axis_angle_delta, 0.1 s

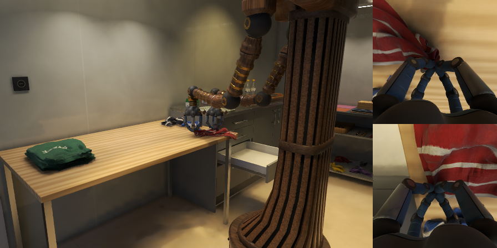R 664 -209 817, 0 1 -100, 72 69 0, 8, tips 0 -16 174, 12 0 171, -1 12 171, -10 1 170. L 679 33 849, 0 0 -100, -69 72 0, 5, tips 0 11 176, 14 -1 175, 0 -13 176, -10 3 175. Base. Camera -572 1440 1319, 67 -71 -22, -73 -68 0

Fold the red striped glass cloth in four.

right position: 0.1 0.0 1.0; gripper: 0.0; thumb: 0.0 2.1 -1.4; index: -2.8 0.0 -2.1; middle: 0.1 -2.6 -1.9; ring: 2.6 -0.1 -2.0
left position: 0.0 0.2 0.7; rotation: 0.69 0.19 -0.70 0.1; gripper: 0.0; thumb: 0.0 -2.5 -1.9; index: -3.7 0.1 -3.0; middle: 0.1 3.8 -3.1; ring: 3.5 -0.2 -2.9
base: 0.0 0.0 0.0
